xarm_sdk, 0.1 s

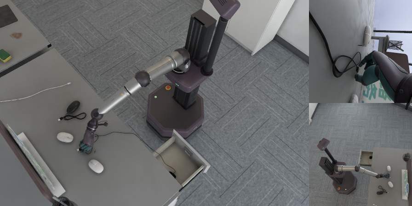R 910 15 764, 71 -27 -65, 37 93 2, 15, tips 15 26 124, 15 69 126, 6 44 74, -10 40 66, -22 39 59. Camera 1077 769 2449, -37 -36 -86, -74 67 4
arm.set_servo_cartesian([910.1, 14.6, 763.6, 178.3, 49.1, 157.0])
arm.set_gripper_position(134)
arm.move_thumb(14.9, 26.0, 124.0)
arm.move_index(15.3, 68.7, 125.5)
arm.move_middle(6.3, 43.7, 74.0)
arm.move_ring(-9.6, 39.8, 65.7)
arm.move_little(-21.6, 39.3, 59.1)

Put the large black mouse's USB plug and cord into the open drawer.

arm.set_servo_cartesian([910.2, 14.8, 761.5, 178.3, 49.1, 157.0])
arm.move_thumb(14.8, 26.2, 124.0)
arm.move_index(14.8, 69.2, 125.3)
arm.move_middle(6.3, 43.7, 73.5)
arm.move_ring(-9.7, 39.8, 65.7)
arm.move_little(-21.5, 39.4, 59.2)
